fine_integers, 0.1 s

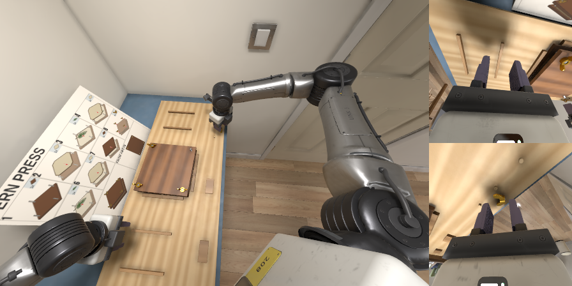R 489 -314 63, 0 0 -100, 15 -99 0, 33. L 363 193 113, 0 0 -100, 71 -71 0, 40. Base. Camera 210 -42 605, 36 -31 -88, -65 -76 0
48884,-31407,6332,-31310,-2340,5,3286,36319,19261,11326,29014,12035,-26,4000,0,0,0

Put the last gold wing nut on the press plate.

48628,-31424,4306,-31322,-2208,-6,3286,36284,19260,11325,29017,12036,-30,4000,13,-6,2
